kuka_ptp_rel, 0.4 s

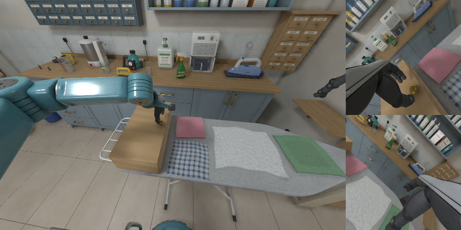R joints 16 109 10 115 99 -67 29, 425 -408 1207, 0 0 -100, 100 0 0, 96, tips 15 -12 123, 21 106 124, 4 106 125. L joints 96 35 -90 114 54 -83 80, 504 103 1042, 0 0 -100, -100 3 0, 46, tips 15 -17 124, 21 -78 125, 4 -78 125. Torso joints 337. Base. Head 6 43. Camera 140 8 1398, 73 7 -68, 10 -99 0

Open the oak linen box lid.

L: PTP_REL {A1 -1.93, A2 -0.23, A3 -1.01, A4 -0.17, A5 -2.42, A6 0.98, A7 0.83}
L: GRIP(40.6)
L: SET_thumb({thumb_x 0.1, thumb_y -3.2, thumb_z -0.3})
L: SET_index({index_x 0.0, index_y 2.8, index_z 0.0})
L: SET_middle({middle_x 0.0, middle_y 1.4, middle_z -0.2})
